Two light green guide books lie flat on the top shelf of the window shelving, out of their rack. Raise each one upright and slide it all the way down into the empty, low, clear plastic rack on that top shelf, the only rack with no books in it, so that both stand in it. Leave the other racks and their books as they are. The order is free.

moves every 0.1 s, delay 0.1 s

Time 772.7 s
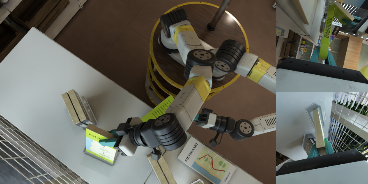C575 R467699257427568495465456417021e552701325 L531727286404500527500400499021e678736299

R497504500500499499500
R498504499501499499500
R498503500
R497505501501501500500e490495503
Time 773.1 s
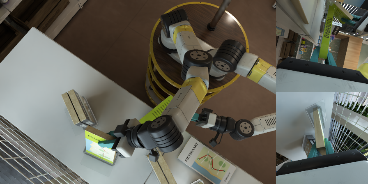C575 R466701256429570495465458416021e550701325 L531727286404500527500400499021e678736299

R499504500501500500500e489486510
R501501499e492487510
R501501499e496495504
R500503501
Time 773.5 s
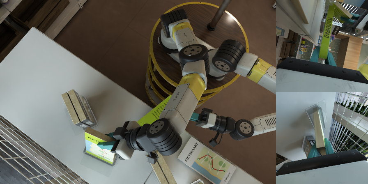C575 R465703255429570496465459416021e547696328 L531727286404500527500400499021e678737299

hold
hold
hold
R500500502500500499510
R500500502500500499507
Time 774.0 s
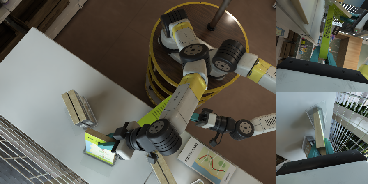C575 R465703255429570496465459416021e548696328 L531727286404500527500400499021e678737299

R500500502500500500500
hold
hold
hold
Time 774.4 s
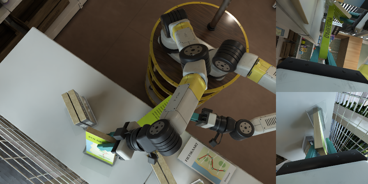C575 R465703255429570496465459416029e548696328 L531727286404500527500400499021e678737299

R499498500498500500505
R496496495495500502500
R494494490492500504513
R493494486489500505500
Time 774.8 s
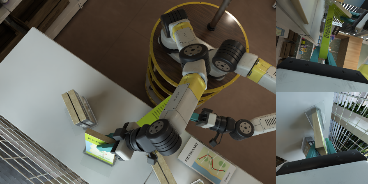C575 R464703253428569494465456417028e548696328 L531727286404500527500400499021e678737299

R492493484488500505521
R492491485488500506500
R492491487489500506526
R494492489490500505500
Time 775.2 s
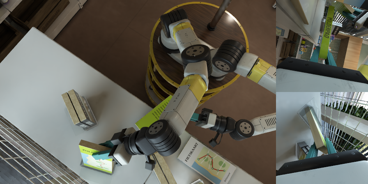C575 R461700246423562483468440426032e550697328 L531727286404500527500400499021e678737299

R501488497493500503500
R514479508
R515476518498498499500
R506481523498497497500
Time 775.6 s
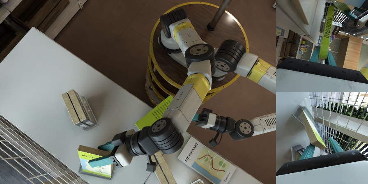C575 R462694244421556477471432433055e553696329 L531727286404500527500400499021e678737299

R496485530498496495500
R492485538497493493500
R491484544496492492500
R491487546496492491500
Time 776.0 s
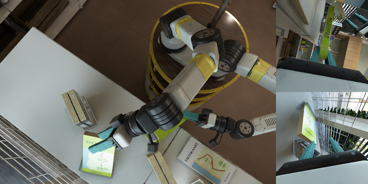C575 R462687256427561469471431433055e558684342 L531727286404500527500400499021e678737299

R491491546497492491500 L500495506500499500500
R490494547497491490500 L499488513502499498500
R490496547497491490500 L499479523505499496500
R490499548497491490500 L499470533508499494500
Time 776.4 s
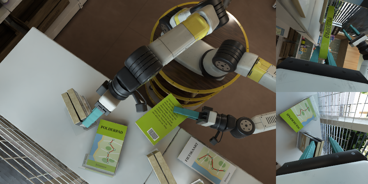C575 R458682275441568457470432433055e554670364 L531725289403501526498400498021e679733300

R492499547497491490500 L498465537509499493500
R491498548497492490500 L496463537510499492500
R491497548497492489500e473492542 L493462534512499492500
R491496548497491489500e472496537 L489460529513498491500
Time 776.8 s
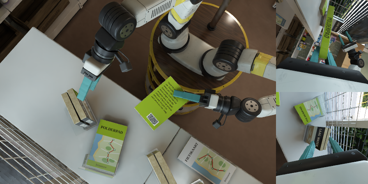C575 R453682296458574447469434432055e543662386 L529711303404510525486402483021e678713314

R491495547497491490500e474498531 L484458521513497489500
R491495547497491490500e475500524 L479457512514496488500
R491495548497491490500 L474459501514496489500
R491495548497491489500 L471461491513495489500
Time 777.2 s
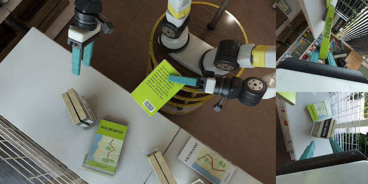C575 R448680316478576439469436430055e532661400 L522693312405522524470412462021e667689330

R493495543497492490500 L470463484512495490500
R495496534498494493500 L470466479511494490500
R498497521499497496500 L469471474512493491500
R500499509 L467478469511493492500
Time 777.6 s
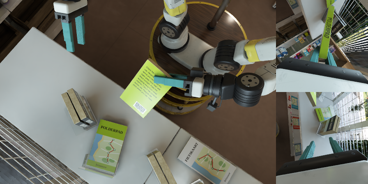C575 R443678334496576435468437429055e521663407 L509677305409534523459429443021e643671338

R501500503 L468486468510494493500
L470494470508494494500
L471499470507494495500e416495514
L470506466507494495500
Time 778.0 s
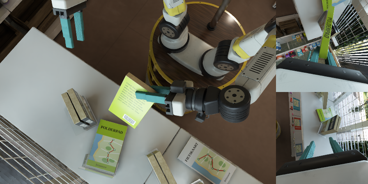C575 R443678336497576435468437429055e520663408 L495671291412542521457445429021e609662344

L469512462508494496500
R502499500500499500500 L469516462508495496500
L470518463507495496500
L471519464506495497500
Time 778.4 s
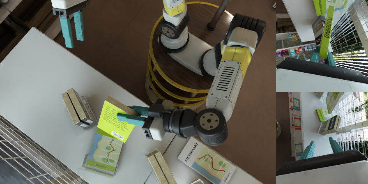C575 R443678336497576434468437429055e520663408 L481676275414547520459458419021e577667338

L474519466506495497500
L481514474505496498500
L488508484503497499500
L496502494
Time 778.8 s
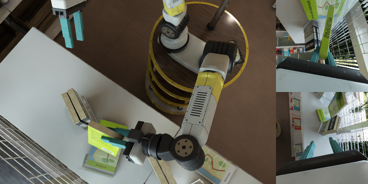C575 R443678335498576434468437429055e520663408 L469685260415550519462468413021e563678323

L501500499
hold
hold
hold
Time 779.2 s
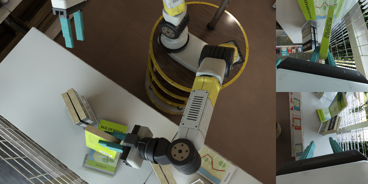C575 R443678336498576435468437429055e520663408 L468686258415550518463469412021e562679321

hold
R503499500
R504500500 L502498500
R504500500
hold
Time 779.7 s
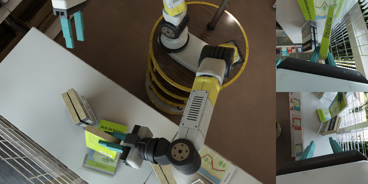C575 R443678335498576435468437429055e520663408 L468686258415550518463469412021e562679321

hold
R502499501500500500523 L511496506e502495508
L523494511502499500500
L535492515503497500500
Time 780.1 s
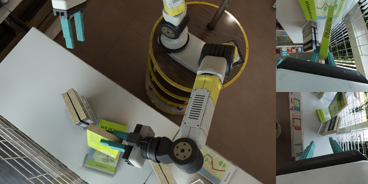C575 R443678335498576435468437429055e520663408 L471685259415550518463470412021e562678323

R503500499500501499500 L544492517504497500500
R508505490500505497500 L548493517504497499500
R513511479501510494500 L549495515503497498500
R519517466502517490500 L550497512503497499500e539486518
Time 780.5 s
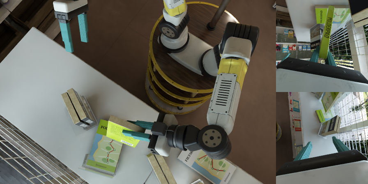C575 R445680332497576435462439430078e522663407 L489683267415549517468475409021e576668335

R523522456502522488500e523497482 L551498509502497499500
R526524452502524487500e524497479 L551498506501497499500
R526524453502525487500e522499478 L552498502500497499500
R527524453501525488500e522500474 L551498498499497500500
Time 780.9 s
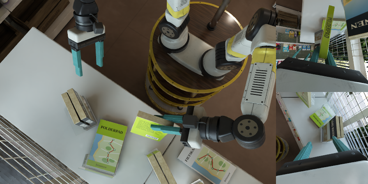C575 R455690313492580440431452446078e531661400 L511682270414550513473478406021e597662342

R527524453501525488500e526502466 L550497494498497500500
R527524453500525489500e528506457 L549497489496496501500
R525524452500525490500e530510452 L546497485495495501500
R523523451499525490500e527515447 L537497486495496501500
